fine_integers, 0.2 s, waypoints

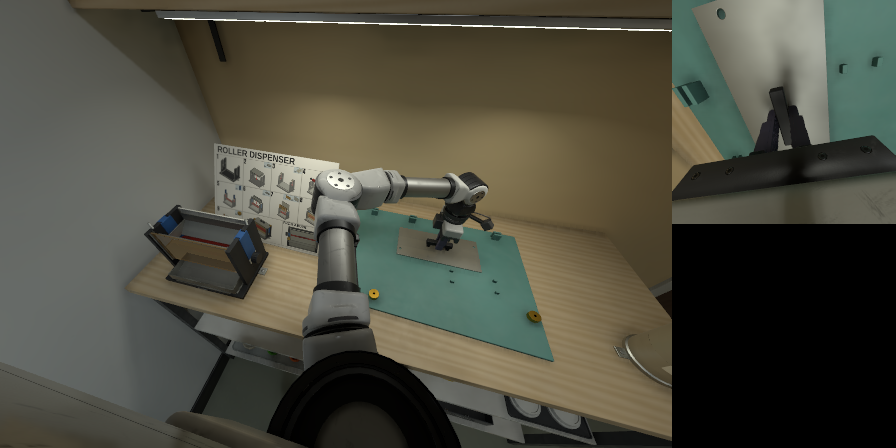R 776 -197 33, 0 0 -100, -100 3 0, 16. Base. Head 14 46. Camera 248 19 604, 67 17 -72, 24 -97 0
77623,-19687,3318,-21844,22536,39,1558,0,0,0,2434,8041

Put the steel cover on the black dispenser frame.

77623,-19687,5218,-21842,22540,-29,13,41,-4,0,2378,8043
